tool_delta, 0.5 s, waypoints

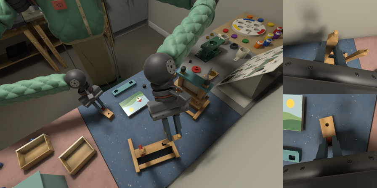R -244 644 340, 34 91 -24, -59 1 -81, 13. L 83 423 125, 22 71 -67, -96 2 -29, 21. Camera 691, -4 83 55, 100 4 0

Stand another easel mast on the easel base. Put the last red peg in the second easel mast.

R502500497500500500488 L501499503500501498479
